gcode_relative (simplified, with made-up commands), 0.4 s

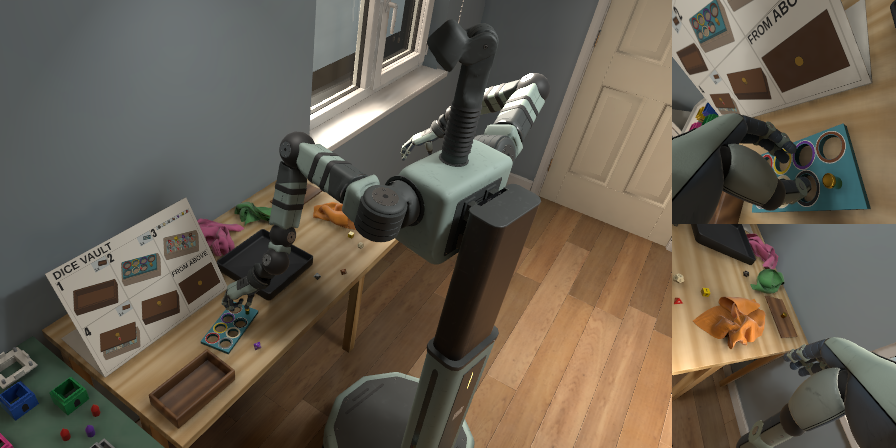R 439 -407 212, 0 2 -100, 73 68 2, 81, tips 13 -10 103, 18 89 104, 3 90 105, -11 90 102. L 371 393 56, 1 0 -100, -57 -82 -1, 26, tips 12 -20 104, 20 -59 105, 6 -58 105, -8 -34 55. Base. Camera -529 970 1194, 55 -57 -62, -67 -73 8

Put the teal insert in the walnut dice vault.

T2 G91 G1 X3.0 Y25.0 Z2.1 A0.0 B0.1 C3.4 S25.7
